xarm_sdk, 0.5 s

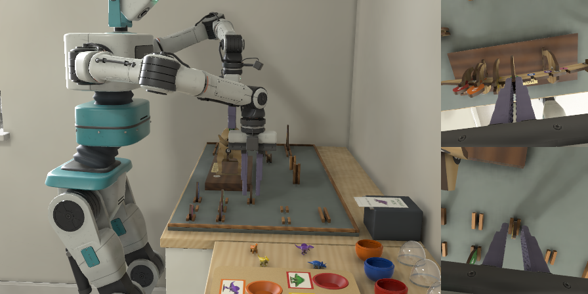R 503 -215 46, 0 -1 -100, 100 7 0, 24. L 413 80 181, 0 0 -100, 7 -100 0, 6. Base. Camera 613 -1636 466, -13 97 -20, 99 14 1
right.set_servo_cartesian([503.3, -214.6, 46.0, -179.9, 0.3, 94.1])
right.set_gripper_position(162)
left.set_servo_cartesian([412.5, 79.8, 181.0, 180.0, 0.0, 3.9])
left.set_gripper_position(37)
base.move(0.0, 0.0, 0.0)

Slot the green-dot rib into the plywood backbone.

right.set_servo_cartesian([503.3, -214.6, 45.9, -179.9, 0.3, 93.6])
right.set_gripper_position(20)
left.set_servo_cartesian([412.5, 79.8, 180.9, 179.9, 0.0, 3.9])
left.set_gripper_position(127)
base.move(0.0, 0.1, 0.0)
